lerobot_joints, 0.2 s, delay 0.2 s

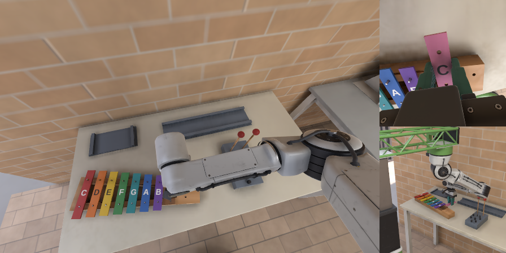R joints 24 60 -113 123 53 -89 101, 634 249 867, 0 0 -100, 9 -100 0, 29. Torso joints 517. Base. Camera 509 198 1422, 51 3 -86, 5 -100 0
{"j1.pos": 23.5, "j2.pos": 59.9, "j3.pos": -113.0, "j4.pos": 122.6, "j5.pos": 52.8, "j6.pos": -89.1, "j7.pos": 100.6, "grip.pos": 31, "t1.pos": 517.0, "forward.pos": 0.0, "left.pos": 0.0, "turn_left.pos": 0.0}

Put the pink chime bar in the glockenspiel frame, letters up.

{"j1.pos": 19.6, "j2.pos": 55.5, "j3.pos": -115.9, "j4.pos": 126.9, "j5.pos": 48.0, "j6.pos": -92.8, "j7.pos": 110.9, "grip.pos": 0, "t1.pos": 518.2, "forward.pos": 0.0, "left.pos": -0.3, "turn_left.pos": 0.0}
